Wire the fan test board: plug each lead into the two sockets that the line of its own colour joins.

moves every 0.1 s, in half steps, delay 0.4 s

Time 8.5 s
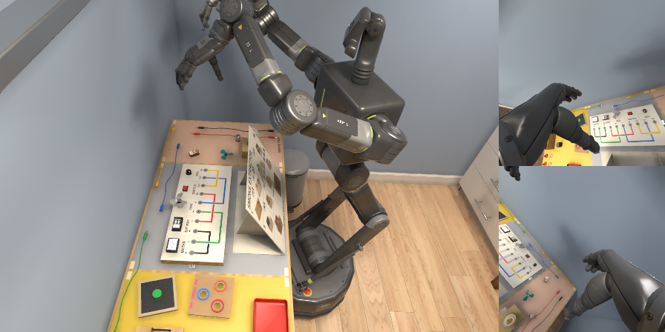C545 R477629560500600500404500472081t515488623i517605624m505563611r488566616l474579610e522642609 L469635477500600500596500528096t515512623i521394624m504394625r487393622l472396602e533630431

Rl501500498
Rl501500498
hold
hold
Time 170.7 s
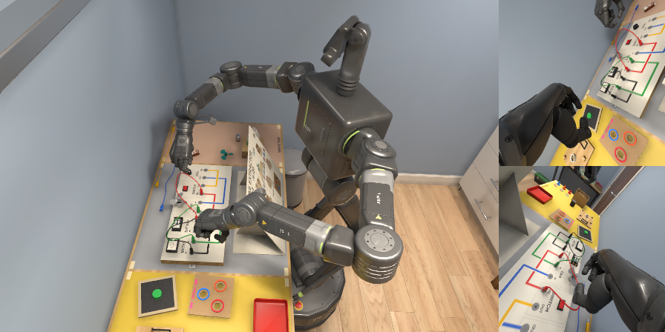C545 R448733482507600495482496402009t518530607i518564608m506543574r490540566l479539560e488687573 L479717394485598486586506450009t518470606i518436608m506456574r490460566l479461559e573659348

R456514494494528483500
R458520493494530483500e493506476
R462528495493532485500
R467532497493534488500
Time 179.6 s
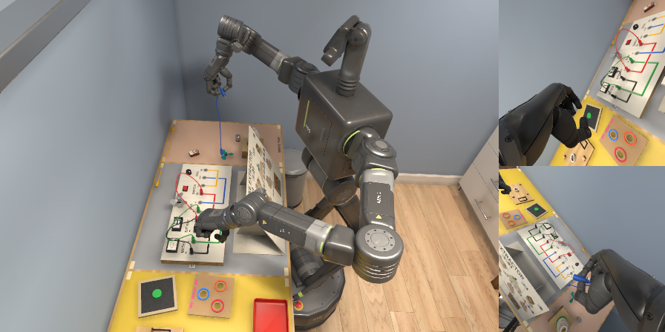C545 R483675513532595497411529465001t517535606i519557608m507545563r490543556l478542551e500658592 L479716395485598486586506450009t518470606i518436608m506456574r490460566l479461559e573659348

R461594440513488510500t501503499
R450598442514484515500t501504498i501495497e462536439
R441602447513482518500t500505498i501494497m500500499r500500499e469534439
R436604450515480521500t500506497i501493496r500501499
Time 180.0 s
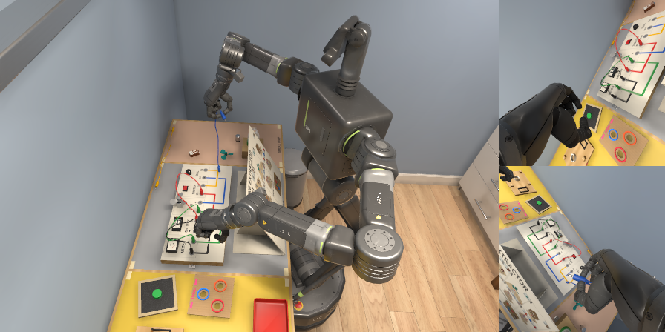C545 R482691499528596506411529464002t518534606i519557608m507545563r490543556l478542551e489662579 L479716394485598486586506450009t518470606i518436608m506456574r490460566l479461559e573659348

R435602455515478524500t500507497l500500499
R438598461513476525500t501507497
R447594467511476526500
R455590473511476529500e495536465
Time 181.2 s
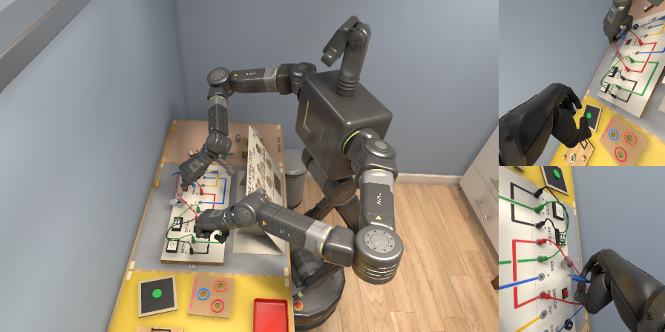C545 R452749475472590533428504431001t517535606i519557608m507545563r490543556l478542551e480687553 L479717394485598487586506450009t518470606i518436608m506456574r490460566l479461559e573659348

R512534504500494507500l501499502
R505520504500498504500
hold
R501498502
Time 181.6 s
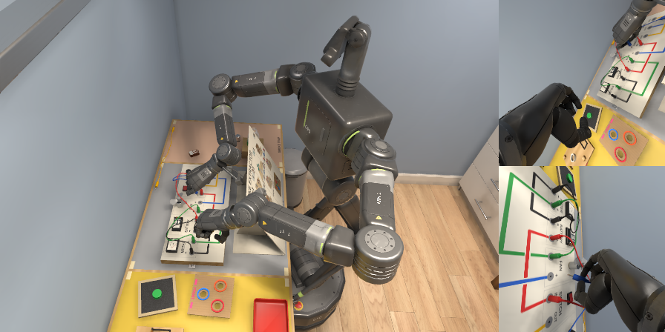C545 R455758475457585531435496424002t518535606i519557608m507545563r490543557l478542551e482692553 L479717394485598486586506450009t518470606i518436608m506456574r490460566l479461559e573659348

hold
R501500502
R499514506
R497528507
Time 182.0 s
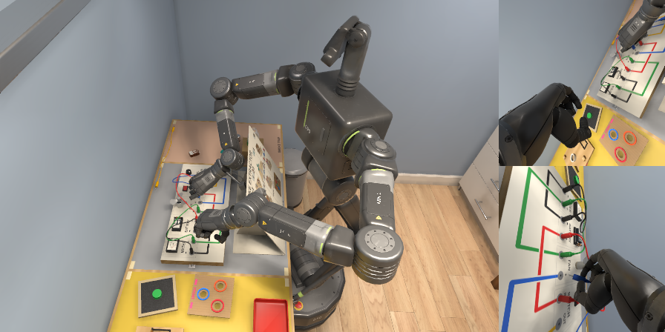C545 R456762475454583531437494423002t518535606i519557608m507545565r490542557l479541552e482694553 L479717394485598486586506450009t518470606i518436608m506456574r490460566l479461559e573659348

R497526507
R500514504
hold
hold
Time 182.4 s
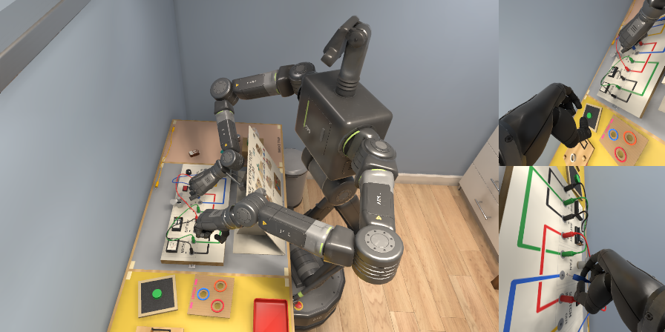C545 R456765476454583531437494423002t518535606i519557608m507545565r490542557l479541552e483695553 L479717394485598487586506450009t518470606i518436608m506456574r490460566l479461559e573659348

hold
hold
hold
R503500501
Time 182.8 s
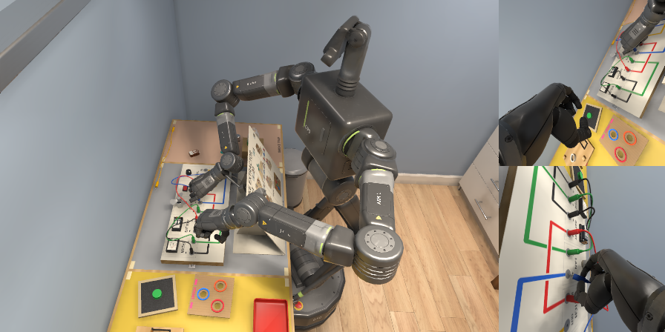C545 R456768476454583531437494423002t518535606i519557608m507545565r490542557l479541552e484696553 L479717394485598486586506450009t518470606i518436608m506456574r490460566l479461559e573659348

R504502500
R504500500
hold
R503500501
R503500501
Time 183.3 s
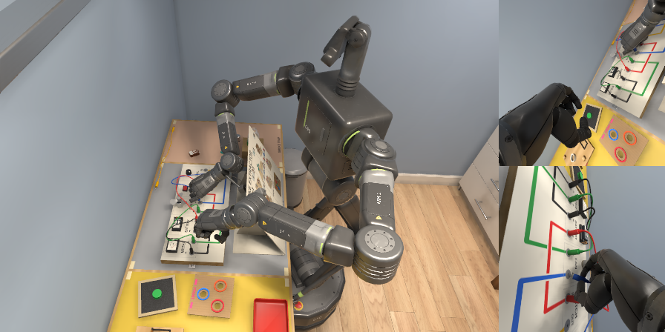C545 R456768476454583531437494423002t518535606i519557608m507545565r490542557l479541552e484697552 L479717394485598486586506450009t518470606i518436608m506456574r490460566l479461559e573659348

hold
Rt501503499i501495498m500500499l500501499
Rt501504498i501494497r500501499
Rt501505498i501493497
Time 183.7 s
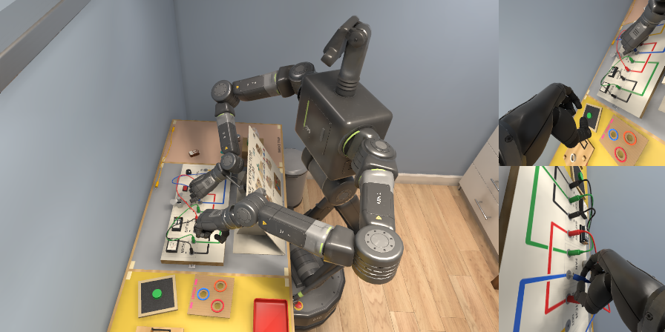C545 R456768476454583531437494423002t518535605i519557607m507545565r490542557l479541552e484697552 L479717394485598486586506450009t518470606i518436608m506456574r490460566l479461559e573659348

Rt501506498i501492496m500500499
R504500502t501507497
R506502501l500500499
R508500498
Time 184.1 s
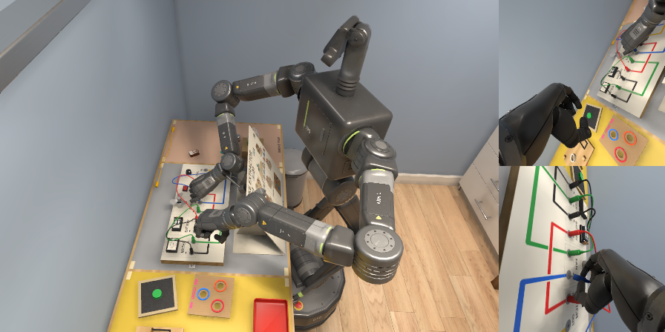C545 R456768476454584531437494423001t518535605i519557607m507545564r490543557l478542552e484697552 L479717394485598486586506450009t518470606i518436608m506456574r490460566l479461559e573659348

R510500494
R512500493
R511500491501500502500
R509504495
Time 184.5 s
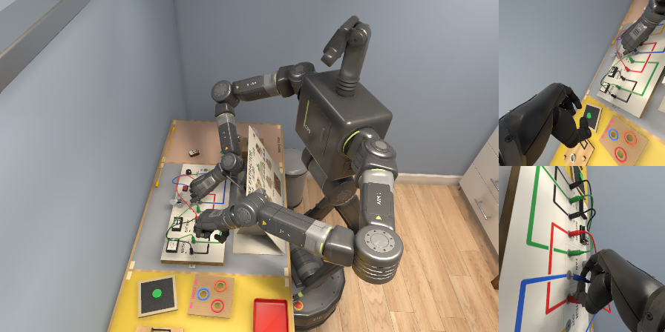C545 R456768475454583531437494423001t517535605i519557608m507545563r490543556l478542551e484697552 L479717394485598486586506450009t518470606i518436608m506456574r490460566l479461559e573659348

R504504500t501508497i501491496r499500499
R502504503
R501504502
R501504502
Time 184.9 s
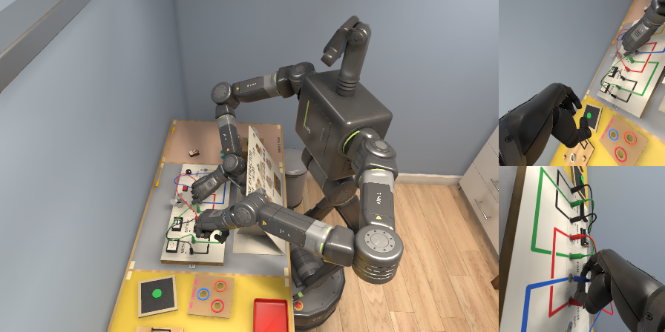C545 R458768473454583531437494423001t517535605i519557608m507545563r490543556l478542551e484698550 L479717394485598487586506450009t518470606i518436608m506456574r490460566l479461559e573659348

hold
hold
hold
hold
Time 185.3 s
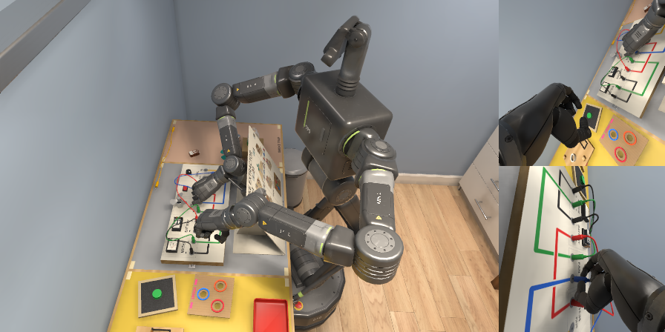C545 R458769473454583531437494423001t517535606i518557608m507545563r489543556l478542550e484699550 L479716394485598486586506450009t518470606i518436608m506456574r490460566l479461559e573659348

hold
hold
hold
hold
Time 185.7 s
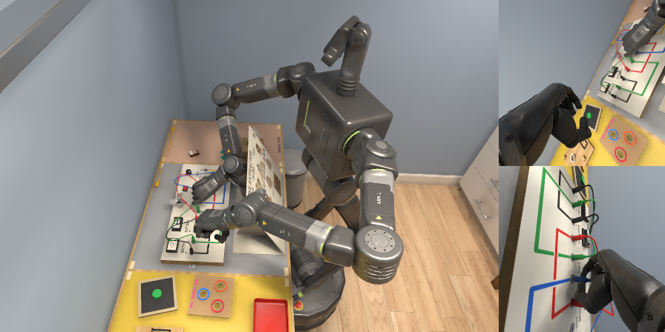C545 R458769473454583531437493423001t517535606i518557608m507545563r489543556l478542550e484699550 L479717394485598487586506450009t518470606i518436608m506456574r490460566l479461559e573659348

hold
hold
hold
hold
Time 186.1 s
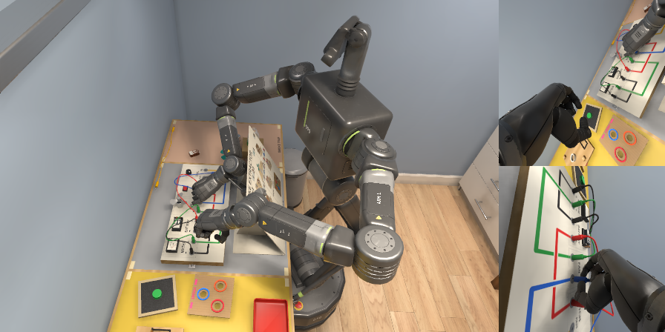C545 R458769473454583531437493423001t517535606i518557608m507545563r489543556l478542550e484699550 L479717394485598486586506450009t518470606i518436608m506456574r490460566l479461559e573659348

hold
hold
hold
hold
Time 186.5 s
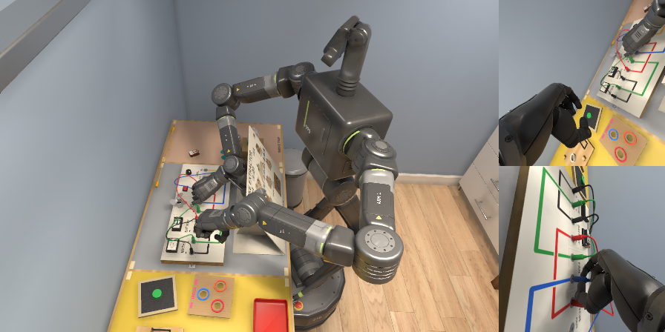C545 R458769473454583531437493423001t517535606i518557608m507545563r489543556l478542550e484699550 L479716394485598486586506450009t518470606i518436608m506456574r490460566l479461559e573659348

hold
hold
Rt502509496i502490495
R502506503t503516492i504484490m500500501r500500501l501500501
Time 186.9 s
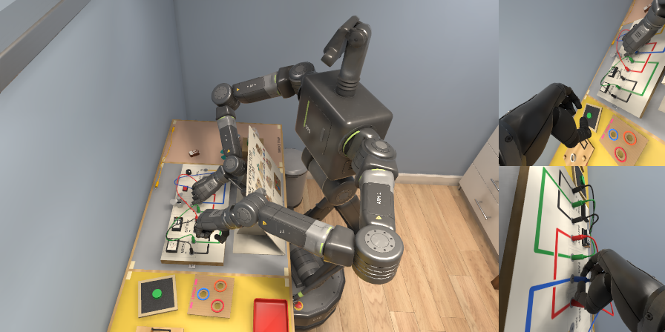C545 R458769473454583531437493423001t517535606i518557608m507545563r489543556l478542550e484699550 L479716394485598486586506450009t518470606i518436608m506456574r490460566l479461559e573659348

R502512503498500501500t504523485i505478483
R502514503
R502516503498500501500i505477483m500500499r500500499
R502518503497500502500
R500516504t505523486
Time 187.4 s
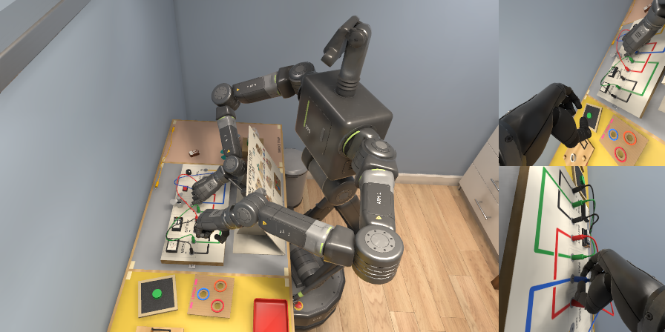C545 R458769473453583530437493423001t516535605i518557608m507545564r490543556l478542551e484699550 L479716394485598487586506450009t518470606i518436608m506456574r490460566l479461559e573659348

R500514504498500501500
R500516504498500504500
R498518504
R499518506
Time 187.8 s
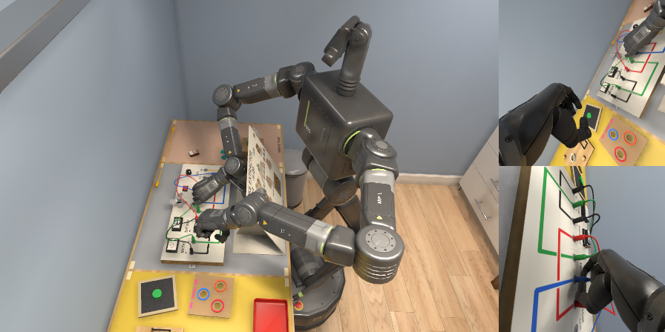C545 R458770473452583528437490423000t516535605i519557608m507545563r490543556l478542551e485701550 L479716394485598486586507450009t518470606i518436608m506456574r490460566l479461559e573659348

R499520506
R499520506501500497500
hold
hold
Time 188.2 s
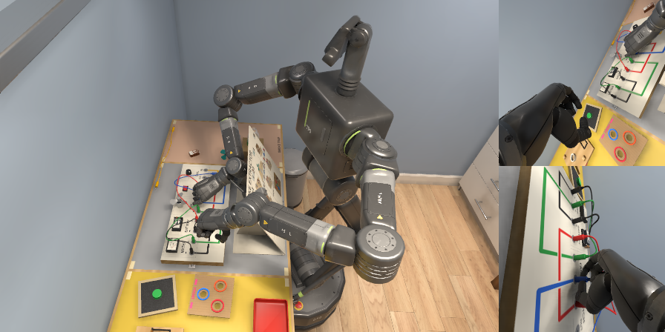C545 R458770473450582527437487423001t515535605i519557608m507545563r490543556l478542551e485701551 L480716394485598486586507450009t518470606i518436608m506456574r490460566l479461559e573659348

hold
R500520507
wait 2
R498494504t505522487i505478484
R499490506t504515493i503485490m500499503r500499502l500500501
R499490506t503502499i501498496m500499506r500498506l501498505
R497486507499500498500t501495502i499506499m500498509r501496507l501498507
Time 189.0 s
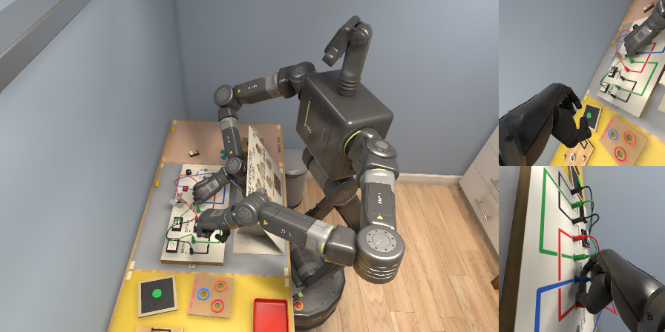C545 R458770473450583527437487423001t515536605i518557608m507545563r490543556l478542551e485701551 L480716394485598486586507450009t518470606i518436608m506456574r490460566l479461559e573659348

R490462511492498486500t501494502i499507499m500499509r500498507
R483436515485496476500t500494502m499501509l500499504
R480426517479494470500t500498499m499502507r500500502l500500502e494432562
R483428515478492469500i499500500m500501502r500501502
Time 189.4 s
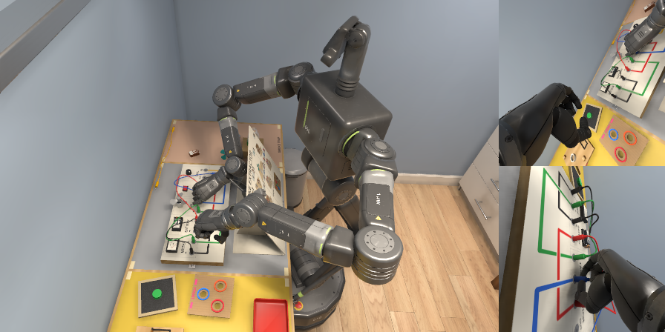C545 R458770473452583527437489423000t517536606i519558608m507543566r490541560l479540554e485700552 L479717394485598487586506450009t518470606i518436608m506456574r490460566l479461559e573659348

R488430515480492468500i500499500m500500499
R492434517479492466500
R495440519480490468500
R496446524483488468500m500500499
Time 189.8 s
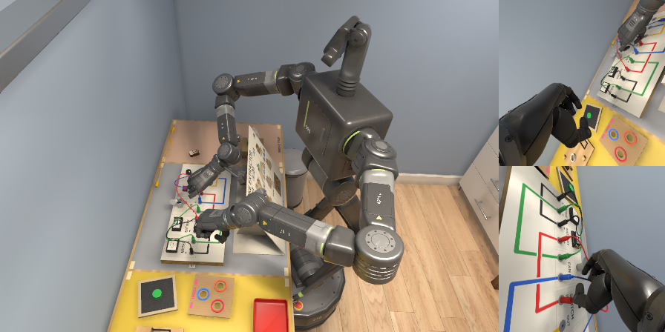C545 R456758476466593516438491422009t518530607i518564608m506544577r490540565l479539559e484688564 L479716394485598486586506450009t518470606i518436608m506456574r490460566l479461559e573659348

R499454529483488468500
R502462534483488468500
R505470539486488469500
R507476542487486471500
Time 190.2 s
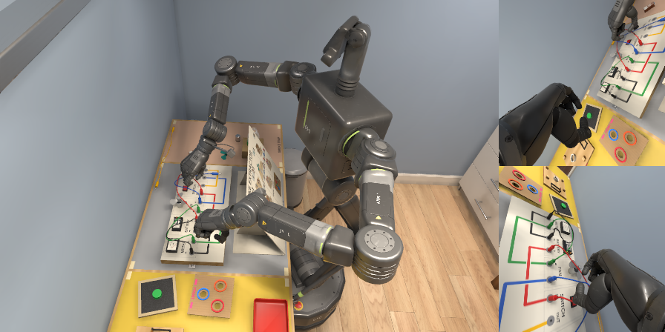C545 R455745479489599501442494419008t518530606i518563608m506543575r490540566l479539560e487677575 L479716394485598486586506450009t518470606i518436608m506456574r490460566l479461559e573659348

R511486545488484472500
R512494547490482473500
R512502547491480475500e515508517
R515508547493480476500
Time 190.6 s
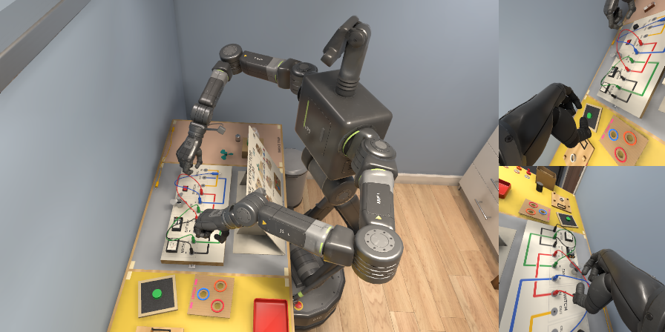C545 R455738486512599489448497414008t518530606i518563608m506544574r490540566l479539560e492671583 L479716394485598486586506450009t518470606i518436608m506456574r490460566l479461559e573659348

R515518543494478478500
R513526541496474482500
R514534538497472483500
R514542534499470487500
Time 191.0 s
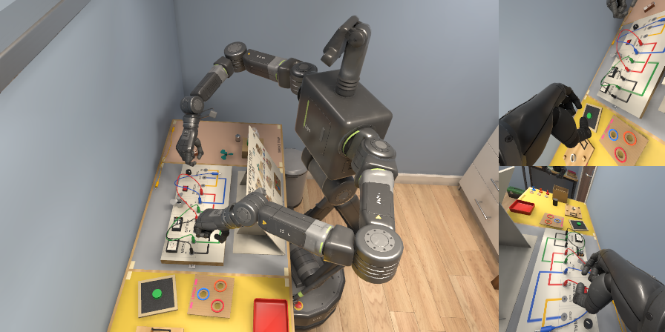C545 R458737496532594485460499408008t518530606i518563608m506544574r490540566l479539560e495673586 L479716395485598486586506450009t518470606i518436608m506456574r490460566l479461559e573659348

R513548529498468489500
R513552525499468491500
R514552522500468493500
R516554518501466494500e478526457
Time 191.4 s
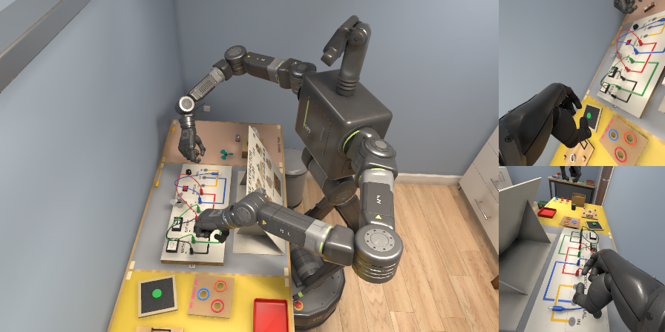C545 R461743505547588490478501403008t518530606i518563608m506544574r490540566l479539560e494678584 L479716395485598486586506450009t518470606i518436608m506456574r490460566l479461559e573659348

R518552515501466497500e478524457
R516546511500468500500
R511530507500480500500
hold
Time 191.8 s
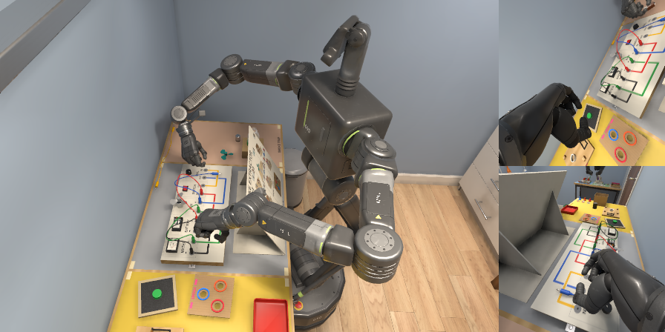C545 R464755510553585501502500400008t518530606i518563608m506544574r490540566l479539560e490685576 L479716395485598486586506450009t518470606i518436608m506456574r490460566l479461559e573659348

hold
hold
R512510497501506502500t500498500i500502500
R523522495501514502500
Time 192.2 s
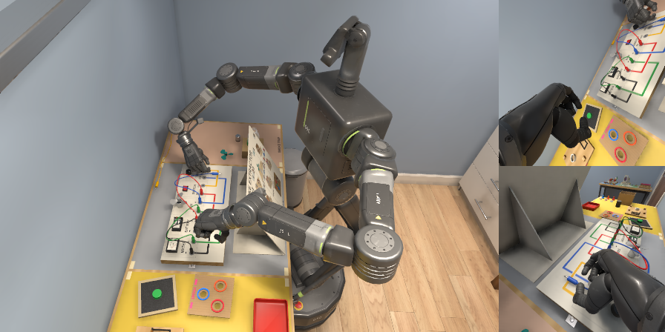C545 R467763513553584511520500402008t518530606i518563608m506544574r490541566l479539560e488688571 L479716394485598486586506450009t518470606i518436608m506456574r490460566l479461559e573659348

R528528497499516503500
R528528497499516503500
R518528498
R506524499500504500500
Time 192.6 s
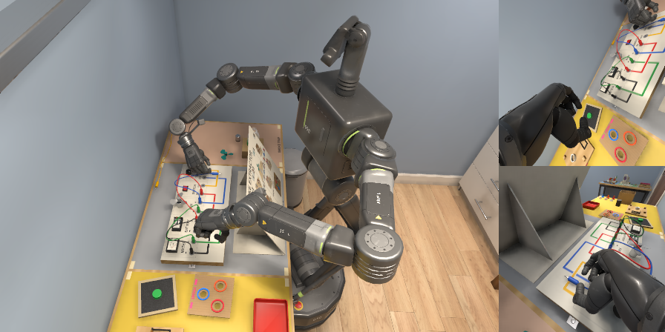C545 R469766512553584509515501401010t518529606i518565608m506544574r490541566l479539560e489689573 L479716394485598486586506450009t518470606i518436608m506456574r490460566l479461559e573659348

R502518499
R502510499
R500504500
hold
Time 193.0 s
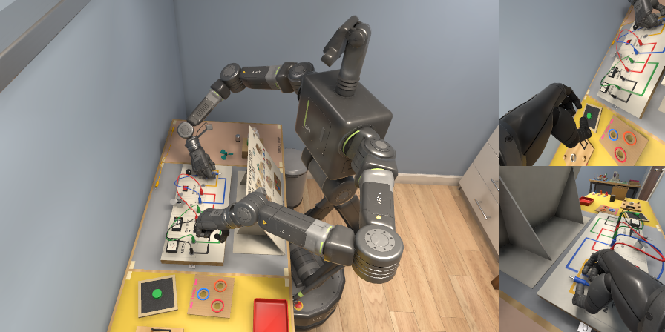C545 R472772511553585505508501400011t518529606i518565608m506544574r490541566l479539560e492692575 L479716395485598486586506450009t518470606i518436608m506456574r490460566l479461559e573659348

hold
hold
Rt500502500i500497500
R503498501t500505500i500495500
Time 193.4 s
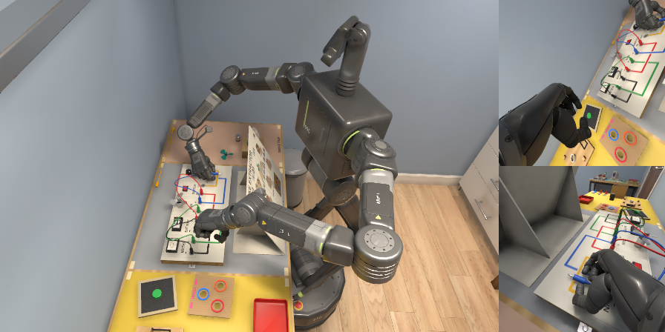C545 R472773511553585505508501400011t518529606i518565608m506544574r490541566l479539560e491693574 L479716394485598486586506450009t518470606i518436608m506456574r490460566l479461559e573659348

hold
Ri500495500
Ri501495500
Rt500501500i501495500
Rt500499500i500499500
R503500501t500502499i500496498m500500499r500500499l500500499
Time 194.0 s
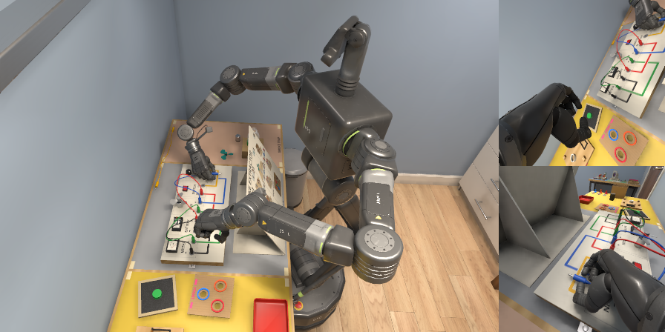C545 R472773511553585505508501400005t518533606i518561608m506543574r490541566l479539560e492693574 L479717394485598486586506450009t518470606i518436608m506456574r490460566l479461559e573659348

Rt501506497i501493496m500500497r500500497l500500497
Rt501508496i502492496
R501500502m500500497r500500497l501500497
Rt501507497i501493496m500500497r500500497l501501498
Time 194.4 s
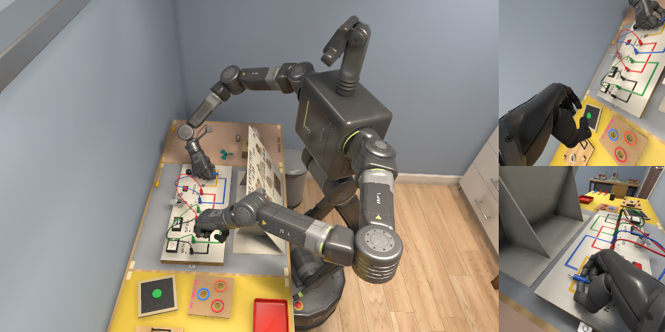C545 R472773511553585505508501400003t518533606i519558608m506543574r490541566l479539560e492693574 L479717394485598486586506450009t518470606i518436608m506456574r490460566l479461559e573659348

R503500501m500500497l501501498
Rm500500497r500500497l500500498
Rm500500497r500500497l500500498
hold
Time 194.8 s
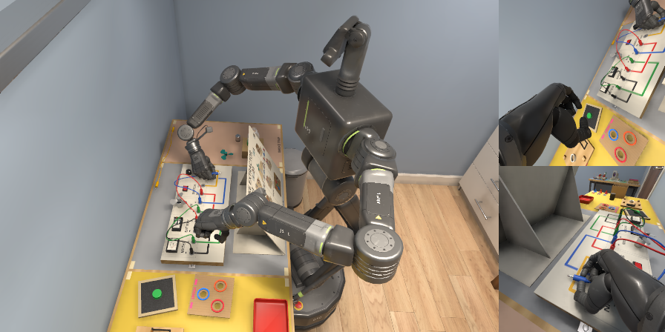C545 R472774511553585505508501400001t518534605i520557608m506543571r490540563l479539556e492693574 L479716394485598486586506450009t518470606i518436608m506456574r490460566l479461559e573659348

Rm500500497r500501497l500501498
hold
hold
R500486500499502510500m500501498r500501498l500501499
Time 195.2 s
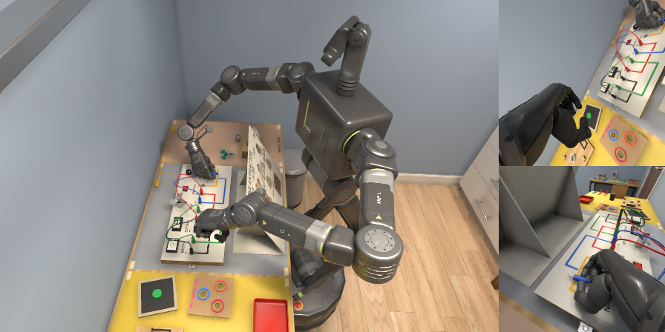C545 R472774511553585505508500400000t518535605i519557607m506544566r490540559l479540553e492693574 L479716394485598486586506450009t518470606i518436608m506456574r490460566l479461559e573659348

R499474498498504520500
R497468499498506527500
R496468500497508530500t500504499i501495498m500501499r499501499l500500499
R493470500497508533500t500502500i500496499m500501500
R492472498496508535500t500502499m500500501r500501501l501500501
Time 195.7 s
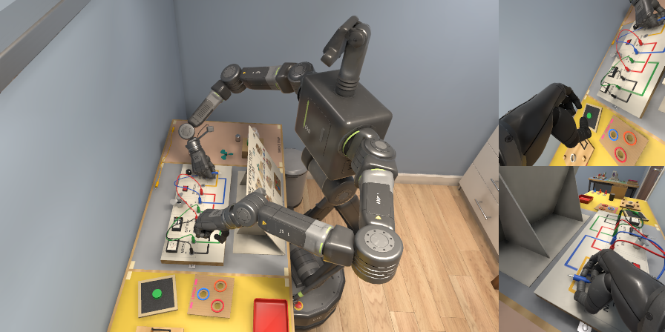C545 R472771511547588503506500400001t518535605i519557607m506544563r490542556l478542551e493690578 L479717394485598486586506450009t518470606i518436608m506456574r490460566l479461559e573659348

R489474497496510535500i501496498m500499502
R486476497498510534500r500500502
R486480497499508533500
R485482498499508533500
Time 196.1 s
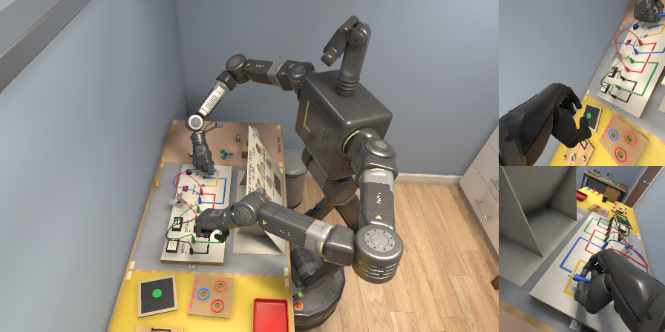C545 R469766511524597500501499400002t517534606i518557608m506545563r490543556l478542551e498684587 L479716394485598486586506450009t518470606i518436608m506456574r490460566l479461559e573659348

R485484498500510531500
R484486493500510531500e506482510
R484490493501508532500
R484494493501508532500
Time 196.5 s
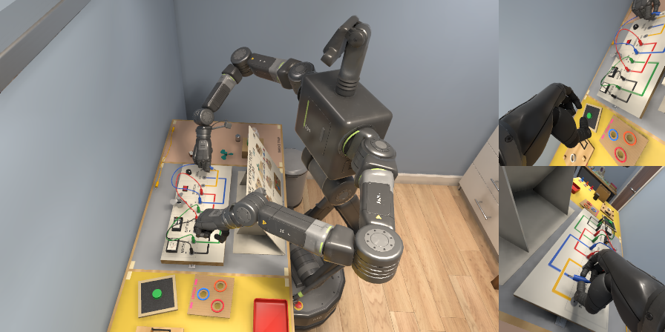C545 R465762510499600498494498400002t517534606i519557608m506544564r490543558l479542552e503680593 L479716395485598486586506450009t518470606i518436608m506456574r490460566l479461559e573659348

R486498492501508532500
R486500492504508533500
R490502495503508531500
R491506496502510529500
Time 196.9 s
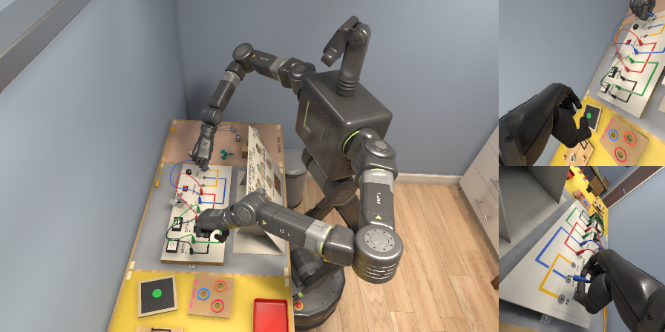C545 R460760509476597499488496401002t517534606i519557608m506544564r490543558l479542552e504678595 L479716395485598486586506450009t518470606i518436608m506456574r490460566l479461559e573659348

R493510497503510528500
R497512495504508526500t501503499m500500501l500499500
R498506497502504515500i501495497
Rm500501500r500500499
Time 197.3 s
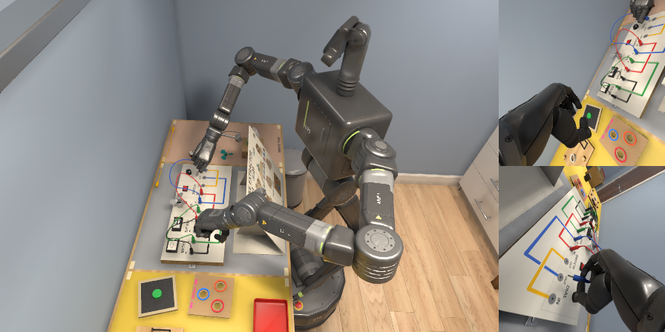C545 R457761508455590503483495402002t517534606i519557608m506544564r490543558l479542552e507684595 L479716395485598486586506450009t518470606i518436608m506456574r490460566l479461559e573659348

Rm500501499l500500499
R501500502t500504498
R501502502
R497516502
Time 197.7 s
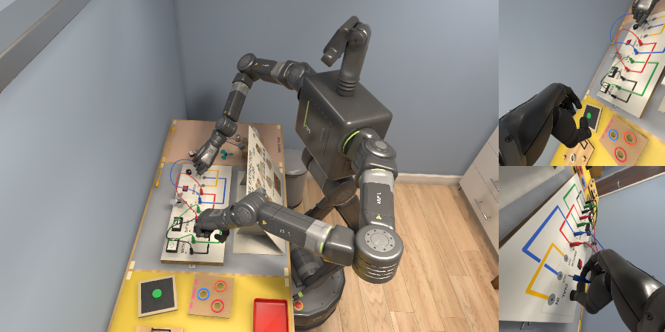C545 R456762507446584506480494402002t518534606i519557608m506544565r490542558l478541552e509689595 L479716395485598486586506450009t518470606i518436608m506456574r490460566l479461559e573659348

R492528502
R494524501
R498510501
R502502499t501504498m500500499r500501499l500501499
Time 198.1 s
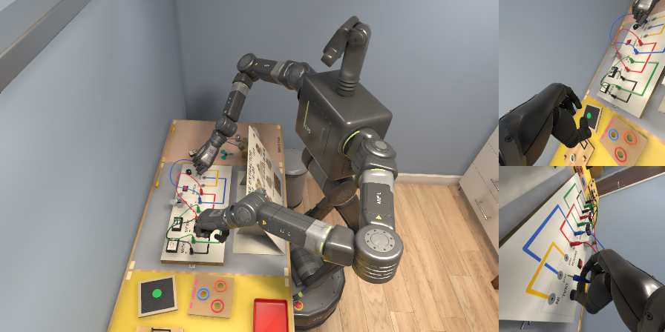C545 R455764507446584506480494402002t517534606i519557608m506545564r490542557l478541551e509690595 L479716395485598486586506450009t518470606i518436608m506456574r490460566l479461559e573659348

hold
hold
Rt502505498i501494497m500500499
hold
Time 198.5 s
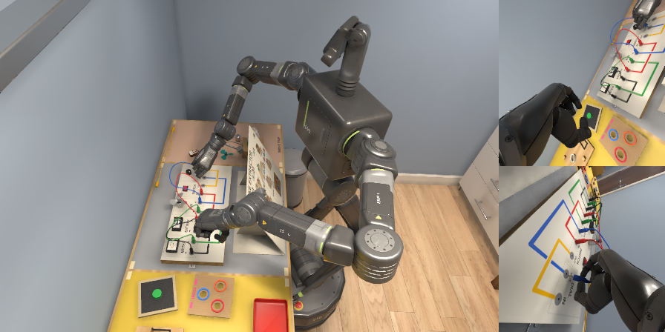C545 R455767508446584506480494402002t517534606i519557608m506545564r490543557l478541551e509692594 L479716395485598486586506450009t518470606i518436608m506456574r490460566l479461559e573659348

Rt502506497i501493496
Rt501507497i501492495
Rt501508497
hold
R504500500t501505498i501494497
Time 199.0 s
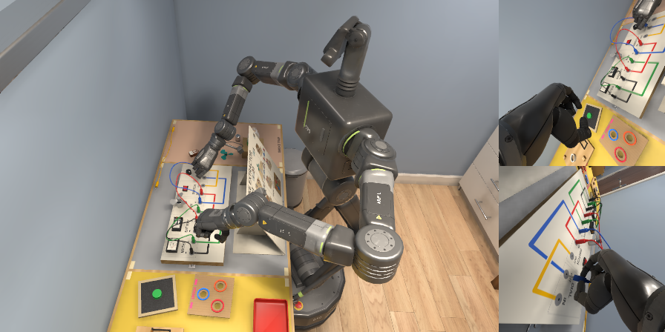C545 R455767508446584506480494402002t518535606i519557608m506545563r490543556l478542551e509692594 L479716395485598486586506450009t518470606i518436608m506456574r490460566l479461559e573659348

R508502498t502503499i501496498
R511502498i501495498
R511502498t502504498i501494497
R509504499t502505498
